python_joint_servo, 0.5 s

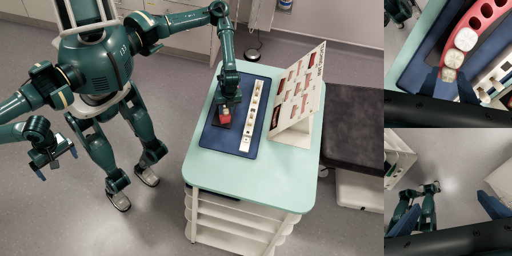R joints 153 86 -126 127 -70 109 -137, 297 -358 1112, 0 0 -100, 0 -100 0, 110. L joints 104 66 -121 107 -90 72 4, 419 343 908, -1 0 -100, 57 82 0, 36. Torso joints 415. Base. Camera 1002 -447 2122, -41 41 -81, 69 72 1
right.servo_j([2.667, 1.501, -2.202, 2.219, -1.228, 1.896, -2.391])
right.gripper.move(0.110)
left.servo_j([1.808, 1.157, -2.107, 1.865, -1.566, 1.251, 0.069])
left.gripper.move(0.036)
torso.move(0.415)
base.move(0.000, 0.000, 0.000)

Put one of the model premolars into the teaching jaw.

right.servo_j([2.667, 1.499, -2.203, 2.218, -1.227, 1.895, -2.391])
left.servo_j([1.849, 1.162, -2.074, 1.846, -1.527, 1.317, 0.012])
left.gripper.move(0.049)
